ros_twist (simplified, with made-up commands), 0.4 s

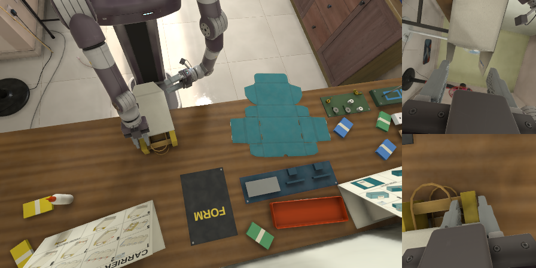R 604 -74 89, 43 2 -90, 4 -100 -1, 31. L 333 91 45, 27 -96 -2, 3 -2 100, 64. Base. Camera 875 43 907, -29 16 -94, 26 96 8

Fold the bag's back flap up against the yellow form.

right_twist: {linear: {x: 0.016, y: 0.002, z: -0.038}, angular: {x: 0.00, y: 0.00, z: 0.00}}
right_gripper: {position: 0.031}
left_twist: {linear: {x: 0.002, y: -0.061, z: -0.002}, angular: {x: 0.01, y: -0.01, z: 0.01}}
left_gripper: {position: 0.094}
cmd_vel: {linear: {x: 0.000, y: 0.000}, angular: {z: 0.000}}
